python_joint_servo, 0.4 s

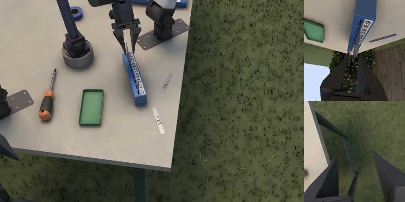R joints -34 -8 124 58 61 108, 346 -349 115, 36 35 -87, 65 -76 -4, 75. L joints 84 -29 134 56 126 58, 151 108 103, 62 -20 -76, 33 94 2, 22. Camera 898 -306 970, -50 34 -80, 55 83 0
right.servo_j([-0.596, -0.147, 2.165, 1.011, 1.057, 1.880])
right.gripper.move(0.075)
left.servo_j([1.467, -0.500, 2.335, 0.972, 2.206, 1.013])
left.gripper.move(0.022)

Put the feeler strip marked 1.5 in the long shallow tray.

left.servo_j([1.496, -0.533, 2.388, 0.904, 2.298, 1.016])
